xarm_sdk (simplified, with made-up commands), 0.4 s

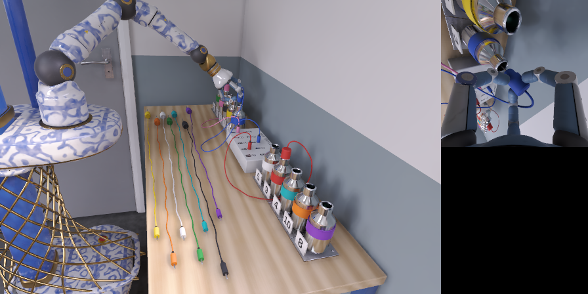R 724 153 180, 70 -19 -69, 65 -22 73, 24, tips 0 -17 130, 19 11 132, -19 8 133. Base. Camera 320 -973 559, 25 85 -47, 97 -25 6
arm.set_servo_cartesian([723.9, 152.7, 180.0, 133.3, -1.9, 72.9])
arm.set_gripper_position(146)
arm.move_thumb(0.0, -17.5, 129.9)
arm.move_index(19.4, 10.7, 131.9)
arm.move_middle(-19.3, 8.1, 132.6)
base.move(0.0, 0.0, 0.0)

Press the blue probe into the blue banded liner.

arm.set_servo_cartesian([725.2, 153.1, 180.6, 135.3, -1.8, 72.9])
arm.set_gripper_position(163)
arm.move_thumb(0.0, -18.7, 130.1)
arm.move_index(20.0, 11.5, 131.9)
arm.move_middle(-21.2, 8.9, 132.7)
